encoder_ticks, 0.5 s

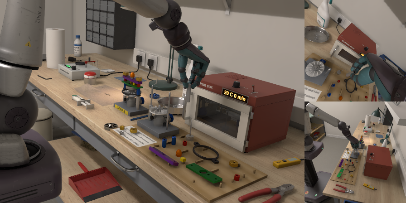R joints -1 13 -4 98 -1 31 3, 582 -5 208, 0 0 -100, 100 -7 0, 5, tips 15 36 124, 24 55 125, 6 56 125, -10 42 56, -22 41 51. Torso joints 666. Base. Camera -97 -702 456, 58 75 -31, 80 -59 7
2032,2198,2006,3164,2037,2406,2078,5,15,36,124,24,55,125,6,56,125,-10,42,56,-22,41,51,666,0,0,2048

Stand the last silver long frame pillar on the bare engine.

1892,2168,1993,3149,1899,2471,2304,0,15,45,121,23,51,124,6,50,122,-11,42,56,-21,41,52,666,0,0,2048
